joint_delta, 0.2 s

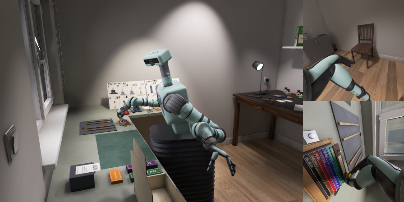R joints -2 56 7 131 45 -89 33, 426 -441 47, 12 -56 -82, 98 21 0, 5, tips 13 26 104, 13 50 105, 6 37 54. L joints -40 7 76 138 55 -118 147, -48 628 116, 23 52 -82, 91 -42 -2, 81, tips 13 10 103, 18 -89 104, 3 -90 105. Torso joints 170. Base. Camera 316 1463 649, -9 -97 -24, -100 9 -2

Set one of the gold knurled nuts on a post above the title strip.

R501497496498494503499495t500510497i501492497m500501499 Lt500500500i500500500m500500500
